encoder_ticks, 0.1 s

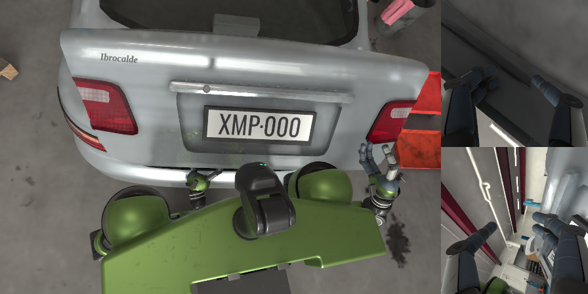R joints 105 4 141 -27 56 -50, 190 -460 1625, 91 18 38, 40 -6 -91, 59, tips 0 -39 145, 12 38 146, -12 38 147. L joints -83 -30 126 -107 -89 23, 314 -20 1345, 71 -47 52, 63 76 -17, 56, tips 0 39 145, 12 -38 146, -12 -32 146. Torso joints 845. Camera 24 152 2325, 30 -20 -93, -17 -97 16
3237,2094,3651,1741,2680,1482,59,0,-39,145,12,38,146,-12,38,147,1099,1708,3483,832,1035,2308,56,0,39,145,12,-38,146,-12,-32,146,845

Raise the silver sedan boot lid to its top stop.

3237,2098,3652,1744,2674,1482,60,0,-39,145,12,38,146,-12,38,147,1159,1746,3514,762,1099,2327,74,0,38,145,12,-38,147,-12,-67,142,846
